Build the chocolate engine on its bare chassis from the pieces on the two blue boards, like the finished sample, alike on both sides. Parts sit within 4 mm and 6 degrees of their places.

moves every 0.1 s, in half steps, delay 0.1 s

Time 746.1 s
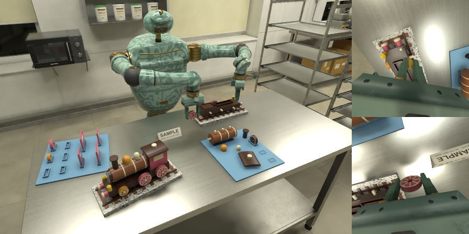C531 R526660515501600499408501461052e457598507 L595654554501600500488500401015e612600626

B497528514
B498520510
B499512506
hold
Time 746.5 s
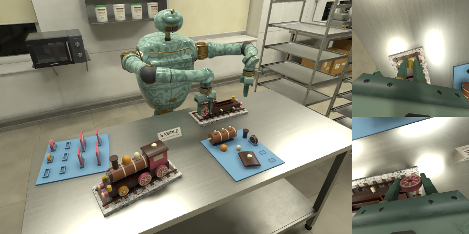C531 R540660523501600499409501458052e468598511 L607654564501600500491500400015e620600635

hold
hold
hold
hold
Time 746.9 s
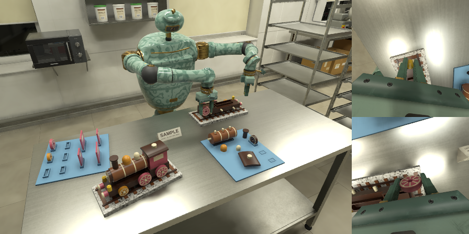C531 R540660523502600499409501458052e468598511 L607654564501600501491501400015e620600635

R505494502 L493500497
R515490506 L482500490
R531484514 L469504482
R544484519500502500500 L458506475
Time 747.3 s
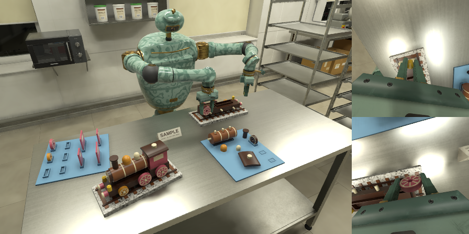C531 R543659524501600499409501458052e472597513 L605654563501600501491501400015e621600632

R542498518 L457512474500502500500
R533518514 L460518476
R518538508 L474520484
R505548502 L488516493
